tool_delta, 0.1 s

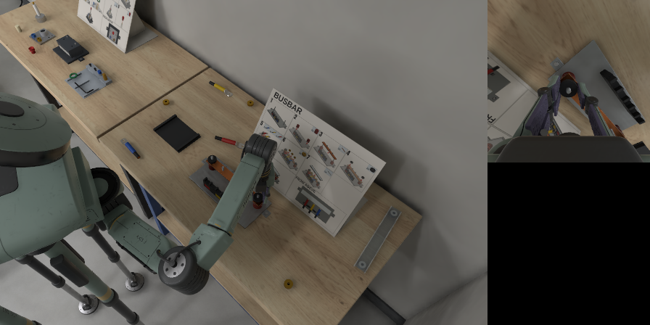R 46 1014 586, 0 100 0, -100 0 -8, 29. Base. Camera 1086, 0 82 58, 100 0 0

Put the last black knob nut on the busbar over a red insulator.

R500500505500500536489 B500500500
